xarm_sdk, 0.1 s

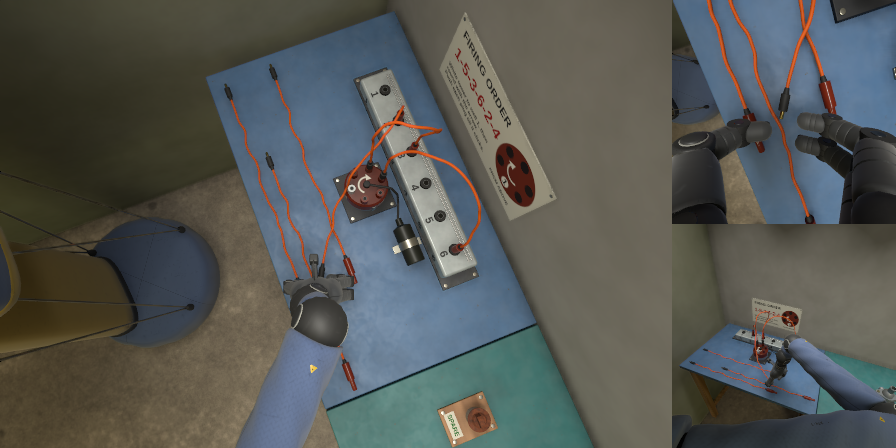R 641 -409 54, 12 16 -98, 87 -50 3, 28, tips 0 -26 159, 15 24 160, -15 25 160. Base. Camera 651 -466 1121, 9 15 -98, 88 -48 0
arm.set_servo_cartesian([640.9, -409.1, 54.5, 178.2, -11.3, 60.6])
arm.set_gripper_position(156)
arm.move_thumb(0.0, -25.9, 158.9)
arm.move_index(15.2, 24.3, 159.9)
arm.move_middle(-15.2, 24.9, 159.8)
base.move(0.0, 0.0, 0.0)

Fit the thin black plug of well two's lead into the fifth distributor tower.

arm.set_servo_cartesian([647.9, -398.8, 45.8, 178.8, -7.4, 60.6])
arm.set_gripper_position(119)
arm.move_thumb(0.0, -20.9, 156.9)
arm.move_index(15.2, 20.3, 158.9)
arm.move_middle(-15.2, 21.9, 158.8)
base.move(0.1, 0.1, 0.1)
